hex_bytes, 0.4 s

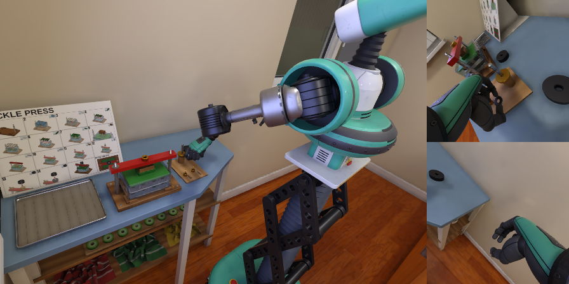R 339 565 1194, 0 100 -1, -77 0 64, 18, tips 15 30 125, 24 63 125, 6 63 126, -10 40 66, -21 39 60. L 9 681 929, 0 100 -1, 84 1 54, 10, tips 17 -29 107, 18 -63 108, 6 -45 65, -10 -42 58, -22 -41 52. Base. Camera 718, 8 52 85, 99 -15 0

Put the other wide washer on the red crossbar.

800800800800800800D048008008008008008008008008008008008008008008007917014697FF810867FFF800800800800800800800800800800800800800800800800800800
